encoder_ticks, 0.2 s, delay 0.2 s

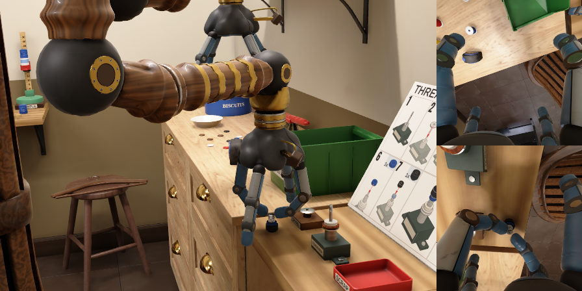R joints -17 -13 5 102 1 -89 -104, 431 -174 33, 0 0 -100, -44 90 0, 13, tips 0 -16 163, 118 0 176, 0 17 163, -115 0 177. L joints -73 41 88 107 -43 -104 63, 586 131 259, 0 0 -100, 0 -100 0, 195, tips 0 110 179, 110 0 179, 0 -110 179, -110 0 179. Torso joints 631. Camera -255 -940 444, 57 78 -25, 80 -60 -4
1853,1904,2102,3207,2058,1033,867,13,0,-16,163,118,0,176,0,17,163,-115,0,177,1220,2517,3050,3264,1561,867,2762,195,0,110,179,110,0,179,0,-110,179,-110,0,179,631

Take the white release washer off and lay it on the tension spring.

1878,1897,2155,3290,2071,955,793,29,0,-24,163,142,0,161,0,24,163,-139,0,163,1221,2517,3050,3264,1561,868,2763,195,0,110,179,110,0,179,0,-110,179,-110,0,179,631
